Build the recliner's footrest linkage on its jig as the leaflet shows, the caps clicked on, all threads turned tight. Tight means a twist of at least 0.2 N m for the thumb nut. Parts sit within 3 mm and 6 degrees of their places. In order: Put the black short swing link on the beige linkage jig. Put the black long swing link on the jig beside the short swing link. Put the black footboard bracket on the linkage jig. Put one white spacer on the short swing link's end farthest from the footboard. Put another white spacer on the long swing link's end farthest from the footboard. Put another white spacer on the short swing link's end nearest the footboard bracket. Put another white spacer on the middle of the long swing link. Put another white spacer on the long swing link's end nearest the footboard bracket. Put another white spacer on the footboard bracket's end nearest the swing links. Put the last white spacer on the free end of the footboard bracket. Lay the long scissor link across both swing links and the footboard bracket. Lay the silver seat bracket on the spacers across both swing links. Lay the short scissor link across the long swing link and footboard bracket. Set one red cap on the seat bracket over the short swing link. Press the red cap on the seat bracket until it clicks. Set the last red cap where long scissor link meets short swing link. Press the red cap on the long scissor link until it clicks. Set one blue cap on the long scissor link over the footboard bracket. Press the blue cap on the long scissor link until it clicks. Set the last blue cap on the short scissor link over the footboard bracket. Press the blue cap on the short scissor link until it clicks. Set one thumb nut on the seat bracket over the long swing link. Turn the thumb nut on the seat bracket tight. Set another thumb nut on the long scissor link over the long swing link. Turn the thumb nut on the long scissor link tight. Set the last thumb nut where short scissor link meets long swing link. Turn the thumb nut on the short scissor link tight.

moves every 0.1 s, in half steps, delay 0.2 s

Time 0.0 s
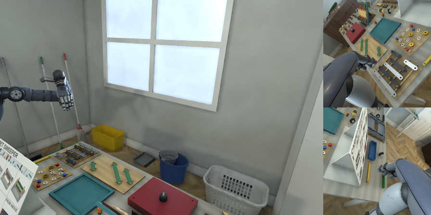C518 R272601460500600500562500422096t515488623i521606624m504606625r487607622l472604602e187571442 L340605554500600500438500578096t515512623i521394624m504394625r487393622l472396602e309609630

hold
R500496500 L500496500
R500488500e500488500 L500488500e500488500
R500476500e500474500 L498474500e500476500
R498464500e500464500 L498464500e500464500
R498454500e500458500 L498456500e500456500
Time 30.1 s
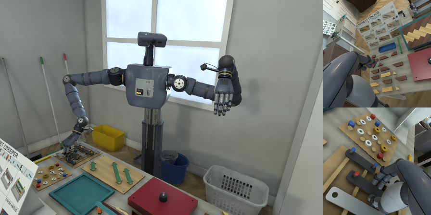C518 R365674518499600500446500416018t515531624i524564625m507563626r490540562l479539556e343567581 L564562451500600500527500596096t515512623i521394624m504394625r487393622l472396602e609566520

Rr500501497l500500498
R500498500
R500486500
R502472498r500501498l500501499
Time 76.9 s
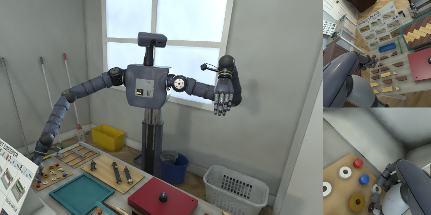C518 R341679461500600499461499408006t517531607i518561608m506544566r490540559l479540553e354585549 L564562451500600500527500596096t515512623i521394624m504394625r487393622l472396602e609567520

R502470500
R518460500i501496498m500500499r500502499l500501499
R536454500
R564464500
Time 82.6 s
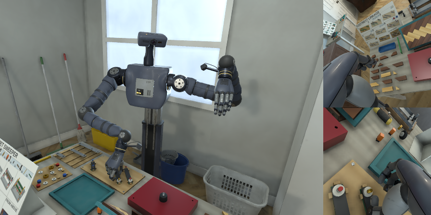C518 R445668462502600503462504408015t518525607i517568608m506544574r490540565l478540558e385603526 L565562451500600500527500596096t515512623i521394624m504394625r487393622l472396602e609567520

R398498491500488502500e430464533
R394500493498488502500e432464539
R394500491498488500500
R394498491498488500500
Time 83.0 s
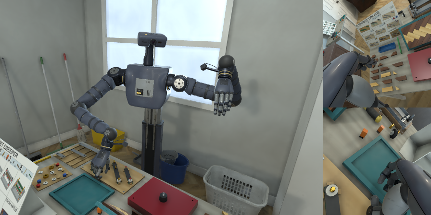C518 R426667460501600503469503405015t518525607i517568608m506544574r490540566l479539560e370596533 L564562451500600500527500596096t515512623i521394624m504394625r487393622l472396602e609567520

R394498491498490500500
R394498491498490500500e458464534
R394500491500488500500
R396500493500488500500
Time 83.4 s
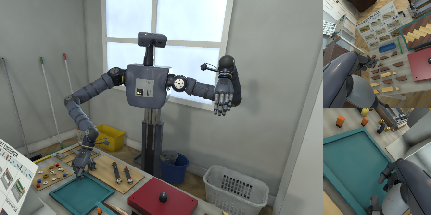C518 R399667458500600502478502403015t518525607i517568608m506544574r490540566l479539560e359589542 L564562451500600500527500596096t515512623i521394624m504394625r487393622l472396602e609567520

R396500493498490500500
R394498491498490500500
R396500491498488500500e484468508
R406506493498488500500e490472498
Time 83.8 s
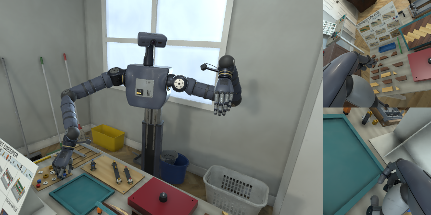C518 R376667456500600501486501401015t518525607i517568608m506544574r490540566l479539560e354582547 L564562451500600500527500596096t515512623i521394624m504394625r487393622l472396602e609567520

R418512493498492502500e498482492
R446518496e504496490
R472522498500498500500e506504490
R488516500500498500500e504508494
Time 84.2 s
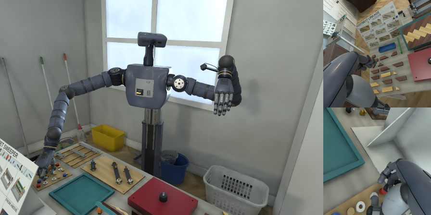C518 R360668454500600500492500400015t518525607i517568608m506544574r490540566l479539560e353578546 L564562451500600500527500596096t515512623i521394624m504394625r487393622l472396602e609567520

hold
hold
hold
hold
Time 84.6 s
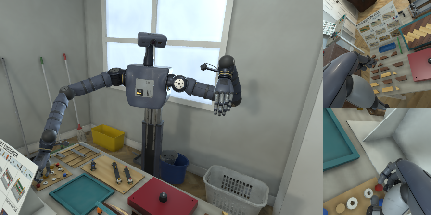C518 R357671454500600500493500400015t518525607i517568608m506544574r490540566l479539560e353579545 L564562451500600500527500596096t515512623i521394624m504394625r487393622l472396602e609567520

R500512502
R500522502
R502530500
R502532500
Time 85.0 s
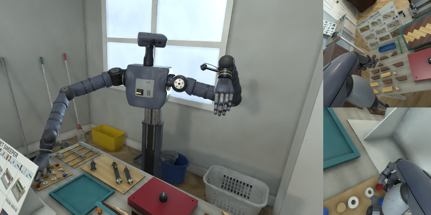C518 R357673454500600500493500400015t518525607i517568608m506544574r490540566l479539560e354580545 L564562451500600500527500596096t515512623i521394624m504394625r487393622l472396602e609567520

R500528502
R500518500500498500500
R500510500
hold
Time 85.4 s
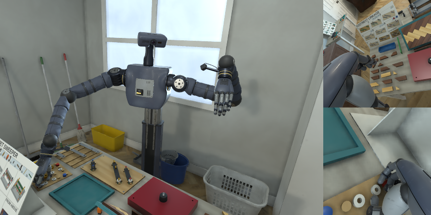C518 R358679454500600500494500400015t518525607i517568608m506544574r490540566l479539560e356584543 L564562451500600500527500596096t515512623i521394624m504394625r487393622l472396602e609567520

hold
Rt500505499i501496500
Rt500505500i501495500
hold
Rt500502500i500496500
